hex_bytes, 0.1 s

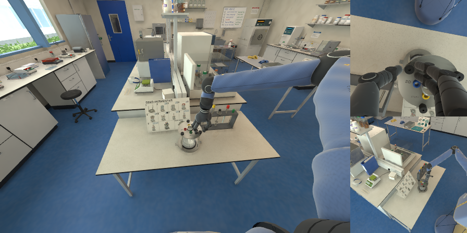R 186 635 588, 0 100 0, -98 0 -21, 29, tips 0 -27 177, 15 24 178, -15 25 178. Base. Camera 1640, 0 65 76, 100 0 0

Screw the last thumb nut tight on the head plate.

7F68057FF7FF7FF5B8CF1800800800800800800800800800800800800
